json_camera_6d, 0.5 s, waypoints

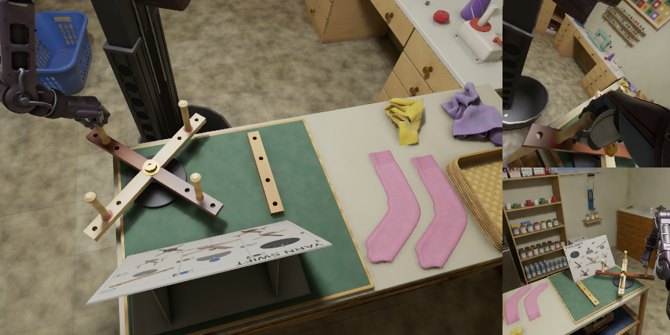R -396 -113 824, -2 50 86, 82 -48 31, 12, tips 13 26 104, 21 55 106, 5 47 103, -9 36 47, -18 35 43. Base. Camera 1678, 4 -51 -86
{"arm": {"position": [-0.396, -0.113, 0.824], "rotation": [-0.572, -0.715, 0.402, 0.820, -0.484, 0.306], "gripper": 0.012, "thumb": [0.013, 0.026, 0.104], "index": [0.021, 0.055, 0.106], "middle": [0.005, 0.047, 0.103], "ring": [-0.009, 0.036, 0.047], "little": [-0.018, 0.035, 0.043]}, "base": [0.000, 0.000, 0.000]}

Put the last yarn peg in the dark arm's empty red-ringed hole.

{"arm": {"position": [-0.394, -0.133, 0.791], "rotation": [-0.568, -0.717, 0.404, 0.823, -0.480, 0.304], "gripper": 0.046, "thumb": [0.013, 0.010, 0.105], "index": [0.020, 0.069, 0.106], "middle": [0.006, 0.068, 0.106], "ring": [-0.009, 0.034, 0.051], "little": [-0.018, 0.034, 0.047]}, "base": [0.000, 0.000, 0.000]}
